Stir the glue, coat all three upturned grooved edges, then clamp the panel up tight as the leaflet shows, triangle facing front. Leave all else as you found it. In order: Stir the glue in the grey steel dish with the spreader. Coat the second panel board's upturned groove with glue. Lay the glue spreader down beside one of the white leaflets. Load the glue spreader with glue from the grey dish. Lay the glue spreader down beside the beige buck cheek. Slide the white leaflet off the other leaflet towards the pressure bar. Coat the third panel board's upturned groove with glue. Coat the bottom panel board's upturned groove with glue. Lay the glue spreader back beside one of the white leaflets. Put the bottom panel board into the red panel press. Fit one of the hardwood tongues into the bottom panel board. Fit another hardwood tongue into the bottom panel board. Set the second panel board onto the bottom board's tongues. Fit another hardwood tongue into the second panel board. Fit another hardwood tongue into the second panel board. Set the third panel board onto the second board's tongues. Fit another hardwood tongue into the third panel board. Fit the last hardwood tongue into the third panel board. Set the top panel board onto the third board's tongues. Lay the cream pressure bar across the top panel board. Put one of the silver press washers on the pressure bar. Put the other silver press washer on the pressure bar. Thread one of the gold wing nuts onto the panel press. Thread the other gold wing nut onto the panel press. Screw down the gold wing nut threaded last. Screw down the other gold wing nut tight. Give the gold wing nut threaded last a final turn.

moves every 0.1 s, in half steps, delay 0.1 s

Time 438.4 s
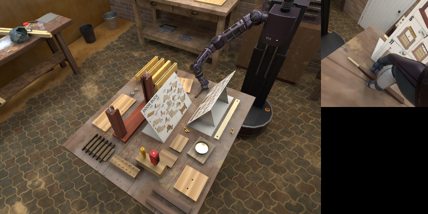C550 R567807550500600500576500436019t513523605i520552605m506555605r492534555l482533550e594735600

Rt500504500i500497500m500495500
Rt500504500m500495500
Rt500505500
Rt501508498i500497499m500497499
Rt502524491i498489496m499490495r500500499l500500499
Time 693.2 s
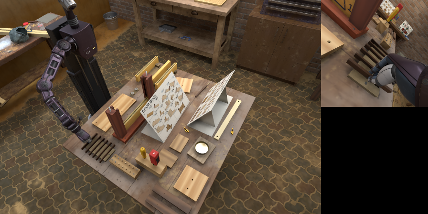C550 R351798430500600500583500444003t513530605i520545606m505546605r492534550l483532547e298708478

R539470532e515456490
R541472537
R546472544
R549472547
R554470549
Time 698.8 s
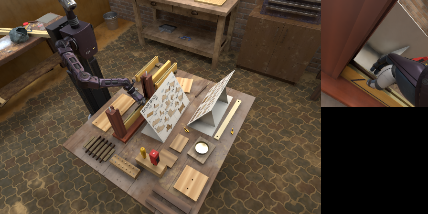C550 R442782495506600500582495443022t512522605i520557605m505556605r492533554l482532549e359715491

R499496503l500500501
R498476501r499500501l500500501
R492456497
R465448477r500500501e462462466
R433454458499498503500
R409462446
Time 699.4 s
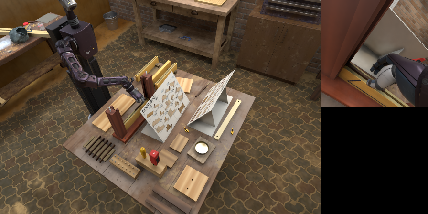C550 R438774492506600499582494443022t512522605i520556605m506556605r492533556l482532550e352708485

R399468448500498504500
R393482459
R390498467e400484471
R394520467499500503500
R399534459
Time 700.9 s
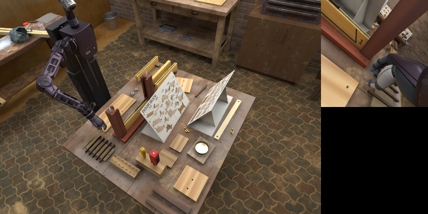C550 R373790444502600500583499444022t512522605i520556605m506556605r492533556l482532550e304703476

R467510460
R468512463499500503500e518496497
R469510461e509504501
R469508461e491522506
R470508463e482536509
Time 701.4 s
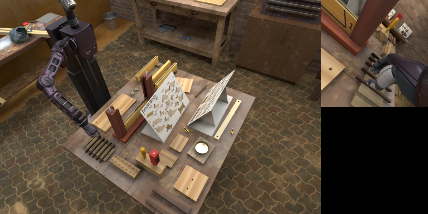C550 R364793433500600500583500444022t512522605i520556605m506556605r492533556l482532550e306704476

R469508467500498500500e484540509
R470508469e490536508
R482504481e494524507
hold
hold
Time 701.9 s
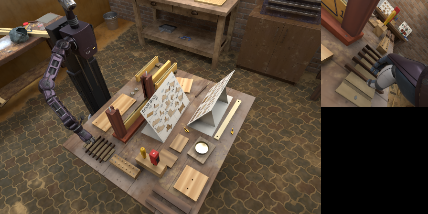C550 R358795425501600500583500444022t512522605i520556605m506556605r492533556l482532550e304710477

hold
hold
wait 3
R501512504
R501526504
R500532504
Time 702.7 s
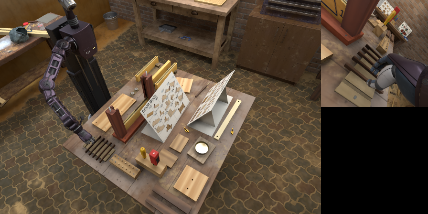C550 R358795425501600500583500444022t512522605i520556605m506556605r492533556l482532550e304711478

R501526504
R501522502
R501520504
R500512504
hold
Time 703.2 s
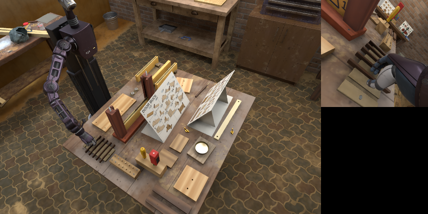C550 R358803425500600500583500444022t512522605i520556605m506556605r492533556l482532550e307718479

hold
R501498502
hold
hold
Rt500505500i500495500m500495500
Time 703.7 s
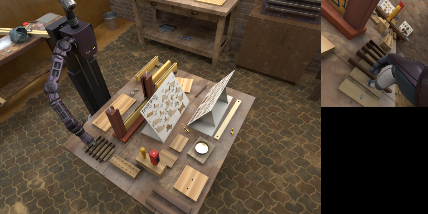C550 R358803425500600500583500444021t512522605i520556605m506556605r492533556l482532550e307718479

hold
Rt500505500i500494500m500495500
Rt500505500i500494500m500495500
Rt500505500i500494500m500495500
Rt500505500i500494500m500495500
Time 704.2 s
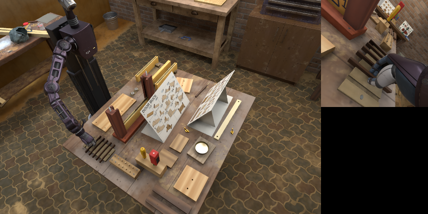C550 R358803425500600500583500444010t513528605i520550606m506550605r492533556l482532550e307718479

Rt500505500i500494500m500494500
Rt500504499i500497499m499498499r500500499
Rt501509496i499496497m499497497r500500498l500501498
Rt502513494i498494496m499495496r500500497l501500498
Ri498494497l501500498
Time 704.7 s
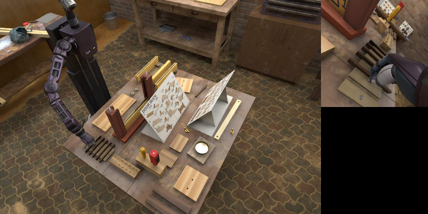C550 R358803425500600500583500444004t512530605i520546606m505547606r492533555l482533550e307718479

Rt501512496i498493498m500494498r500500498l501500498
Ri499493498r500500498l500500498
Rr500500498l500500498
hold
Rm499494497r500500498l501499501
hold
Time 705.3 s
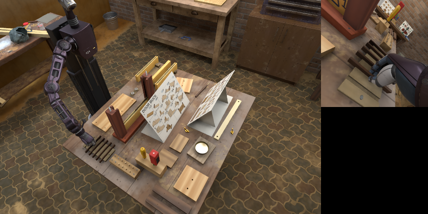C550 R358803425500600500583500444003t512531604i520546606m506547605r492533550l483532546e307718479

hold
Rl501499501
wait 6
R501474504
R503454507
R509452518498500501500
R519466531
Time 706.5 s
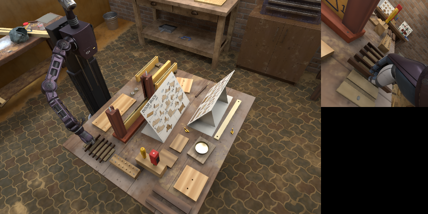C550 R358797426500600500583500444003t512531604i520546606m505546605r492533550l483531548e304712478

R528476538498500501500
R529480540e521450487
R525482542
R522486539e487492501
R520488535498502501500e470518506
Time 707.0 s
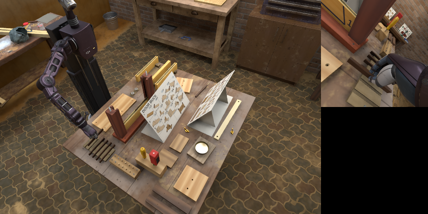C550 R364793434500600499584499445003t512531604i520546606m505546605r492533550l483531548e308702475

R518486529494504502500
R521486530
R523488532497500499500
R536482548497500499500
R554472569497502499500
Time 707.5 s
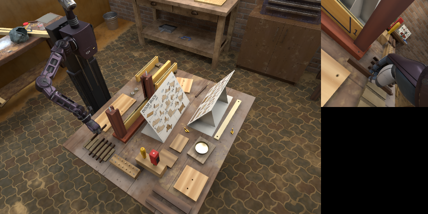C550 R371789443500600496583498444003t512531604i520546606m505546605r492533550l483531548e302705477

R568462583497502499500
R575460584497502499500
R578458583
R579458578499500498500
R581454573501500497500e556498495
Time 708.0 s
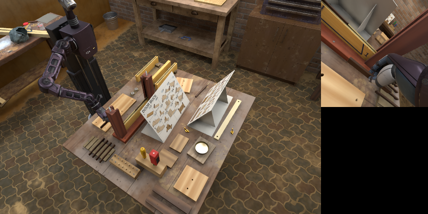C550 R387780461500600494582496443003t512531604i520546606m505546605r492533550l483531548e306706476

R586454569503502497500e569496496
R590456559505502496500e577494499
R597458549505500496500
R600472523506498498500
R600492492505496502500
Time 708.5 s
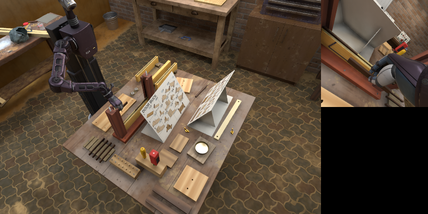C550 R410770475503600497581496442003t512531604i520546606m505546605r492533550l483531548e324706476

R577518461503496503500
R543538442500494504500
R507544441500496504500
R485534452499498503500
R483520473
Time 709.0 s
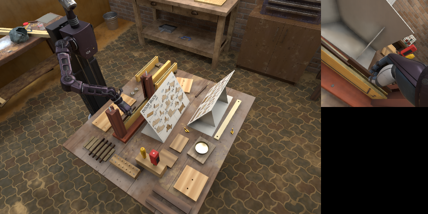C550 R422777464499600500583501445003t512531604i520546606m505546605r492533550l483531548e339709480

R489508489
hold
hold
hold
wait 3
R499498503
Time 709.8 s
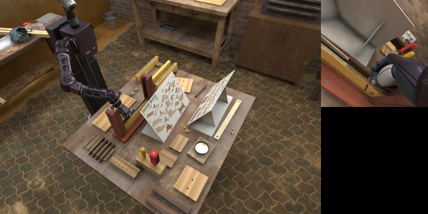C550 R420778462500600500583500445003t512531604i520546606m505546605r492533550l483531548e338710480

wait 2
R496504501497502497500
R496510501495504493500
R497512503495504493500
R499510503
R499508503
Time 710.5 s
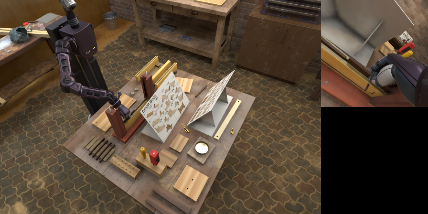C550 R420780462503600497582496443003t512531604i520546606m505546605r492533550l483531548e337712480

R499508503
R499506503
R499506503e506496500
Re502496499
Rl500499501
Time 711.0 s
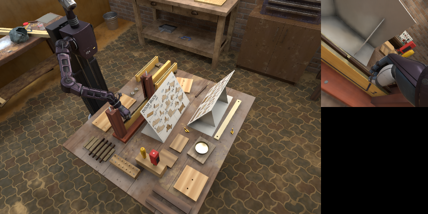C550 R420782462503600497582496443003t512531604i520546606m505546605r492533550l483531548e338712480

Rt501510497
hold
Rl501499501
Rt501505499i499497499m500497499
Rt500500499i500500501m500499500l500501500
Rt500498500i500502500m500502500l500501499
Rt500495500i500504499m500504499
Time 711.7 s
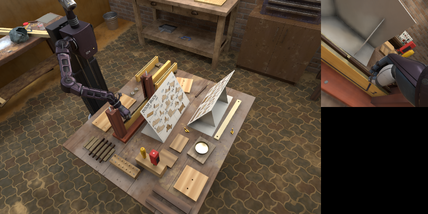C550 R420782462503600497582496443005t512530604i520547606m506547606r492533550l483530548e337712480

Rt500492500i501511499m500510499r500500502l500501500
R501502502i500511499r500500503l500501501
R501500502t500496500i500510499m500505500r500500503l500502501
Ri499502500r499500503l500502501
Ri499499500r499501503l500501500
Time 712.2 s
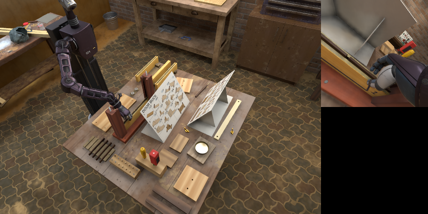C550 R420783462503600497582496443022t512522604i520558605m506557605r492533552l483531549e338712480

Ri500497501r500500502l500500501
Rl500500501
Rr500500501
hold
R499496503t500494500i500506500m500506500
R500478504t500488500i500512500m500512500
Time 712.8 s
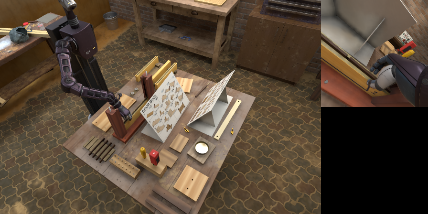C550 R420782462503600497582496443022t512522604i520556606m506556605r492534555l482532550e338712480

R496458510
R477454535501504502500
R456464563501510502500
R443472583501514502500
R440478591503514501500e462492492
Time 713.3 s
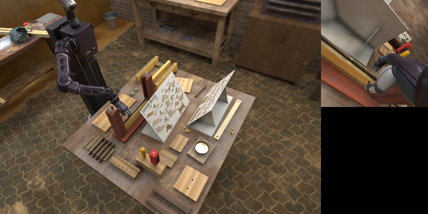C550 R415774470502600497580496440045t512510604i520568606m506568605r492534555l482532550e330709477

R442484597503518503500
R444488596506522504500
R444490596504522505500
R443490590504520505500e509494501
R462494561501514504500e512486497
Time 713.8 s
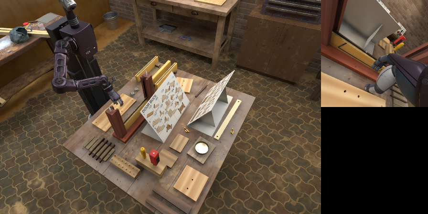C550 R401771491501600499570499428045t512510604i520568606m506568605r492534555l482532550e326709477

R484496526
hold
hold
R499500503
hold
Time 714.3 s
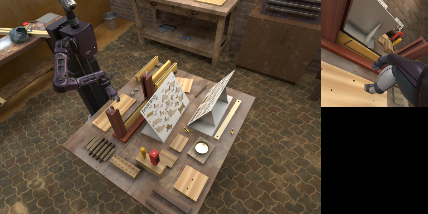C550 R396770498499600500565501424045t512510604i520568606m506568605r492534555l482532550e328708477

B500501503
B501504513
B502509528
B503515542
B504519554
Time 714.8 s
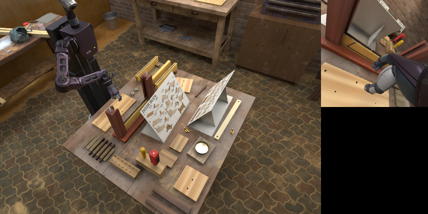C550 R403770504499600500569501428045t512510604i520568606m506568605r492534555l482532550e339708480

B504522564
B504524571
B505525574
B505525573
B504524570
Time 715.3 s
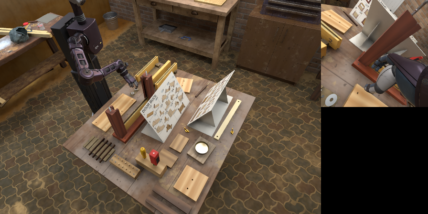C550 R429770532499600500584501445045t512510604i520568606m506568605r492534555l482532550e369708493

B504522564
B504519555
B503515543
B502510529
B501505515
